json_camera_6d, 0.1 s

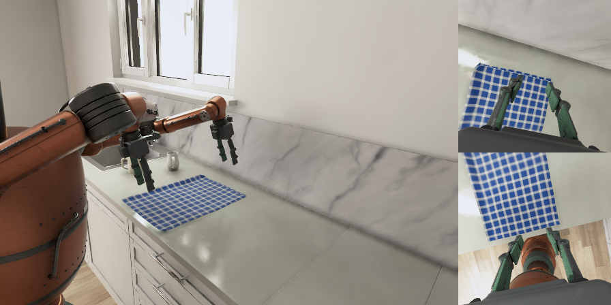R -311 111 1048, 11 88 45, 71 25 -66, 60. L 0 29 1345, 21 86 46, 70 20 -69, 60. Camera 1524, 5 -95 -31
{"right": {"position": [-0.311, 0.111, 1.048], "rotation": [0.695, -0.394, 0.601, 0.710, 0.248, -0.659], "gripper": 0.060}, "left": {"position": [0.000, 0.029, 1.345], "rotation": [0.684, -0.471, 0.557, 0.697, 0.198, -0.689], "gripper": 0.060}}

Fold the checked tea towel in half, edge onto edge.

{"right": {"position": [-0.307, 0.110, 1.043], "rotation": [0.695, -0.387, 0.606, 0.711, 0.244, -0.660], "gripper": 0.060}, "left": {"position": [0.005, 0.027, 1.341], "rotation": [0.684, -0.471, 0.557, 0.697, 0.198, -0.689], "gripper": 0.060}}
